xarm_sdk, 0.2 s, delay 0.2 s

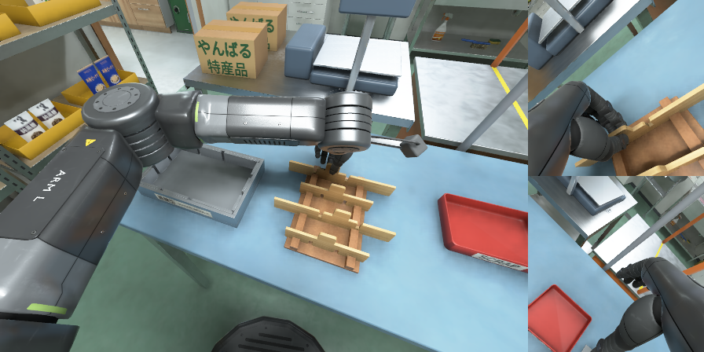R 399 -436 303, 0 0 -100, 100 0 0, 96, tips 15 -12 123, 21 106 124, 4 106 125, -13 107 122, -28 104 102. L 517 -98 62, 0 1 -100, -98 22 0, 4, tips 15 -36 125, 21 -54 126, 4 -55 126, -12 -55 122, -28 -58 109. Base. Camera 162 9 450, 62 11 -78, 14 -99 -3
right.set_servo_cartesian([398.9, -436.2, 302.9, -179.8, -0.1, 90.0])
right.set_gripper_position(850)
right.move_thumb(15.0, -12.1, 123.1)
right.move_index(21.1, 105.7, 124.2)
right.move_middle(4.0, 106.3, 125.3)
right.move_ring(-12.5, 106.7, 121.6)
right.move_little(-28.1, 104.4, 102.2)
left.set_servo_cartesian([516.6, -98.0, 62.0, 180.0, 0.7, -102.6])
left.set_gripper_position(35)
left.move_thumb(15.3, -35.8, 124.8)
left.move_index(21.1, -54.4, 126.4)
left.move_middle(4.1, -55.2, 125.7)
left.move_ring(-12.4, -55.5, 121.8)
left.move_little(-27.9, -57.7, 109.3)
base.move(0.0, 0.0, 0.0)

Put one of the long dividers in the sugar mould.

right.move_thumb(14.9, -12.0, 123.1)
left.set_servo_cartesian([517.3, -98.1, 67.0, 180.0, 0.7, -102.7])
left.set_gripper_position(0)
left.move_thumb(16.0, -48.5, 121.0)
left.move_index(20.2, -47.1, 124.0)
left.move_middle(4.1, -53.3, 124.9)
left.move_ring(-12.4, -48.5, 121.8)
left.move_little(-27.9, -50.7, 109.3)
base.move(0.2, 0.0, 0.0)
